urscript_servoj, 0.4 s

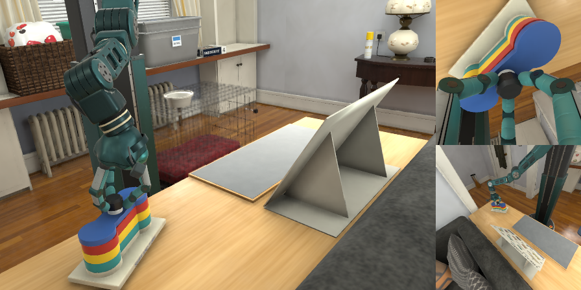R joints 46 46 37 24 -84 88, 446 -374 126, -21 -17 -96, -70 -66 27, 32, tips 0 -24 151, 21 12 152, -21 12 152. Torso joints 752. Base. Camera 1025 -680 490, -63 67 -38, 74 67 -5
servoj([0.8074, 0.8063, 0.6391, 0.4249, -1.4656, 1.5366])
rq_move(200)
set_thumb([0.000, -0.024, 0.151])
set_index([0.021, 0.012, 0.152])
set_middle([-0.021, 0.012, 0.152])
set_torso([0.752])
set_base([0.000, 0.000, 0.0000])

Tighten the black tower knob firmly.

servoj([0.8073, 0.7734, 0.7122, 0.2698, -1.1581, 2.4381])
rq_move(225)
set_thumb([0.000, -0.013, 0.147])
set_index([0.005, 0.003, 0.144])
set_middle([-0.005, 0.002, 0.144])
set_base([0.000, 0.000, -0.0001])
